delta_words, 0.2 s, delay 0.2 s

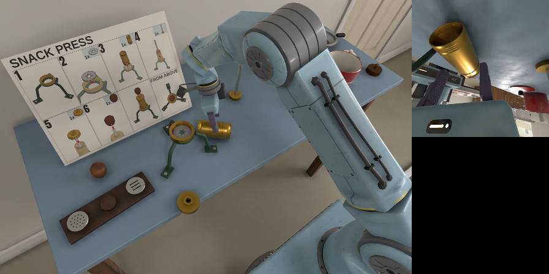R 62 625 540, 28 93 -22, 8 20 98, 62. Camera 678, 4 81 59, 100 -5 0

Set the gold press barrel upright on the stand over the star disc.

R right 2 down 31 near 12 tipaway 0
